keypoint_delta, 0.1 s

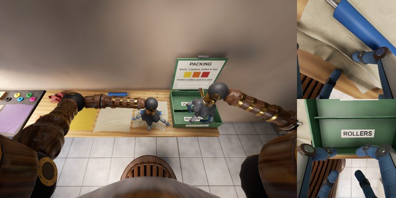R 314 694 329, 0 100 3, 70 3 -71, 70, tips 0 -45 179, 45 0 179, 0 44 178, -45 0 179. L 15 858 350, 0 100 0, 17 0 98, 48, tips 0 34 176, 142 0 161, 0 -34 177, -141 0 162. Base. Head 0 56. Camera 874, 0 83 56, 100 0 0

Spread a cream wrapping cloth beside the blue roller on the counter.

R500500500503501497497501504t500500500i500500500m500500500r500500500 L500503502502500513497499487t500508504i504500496m500494503r496500497 B500500500
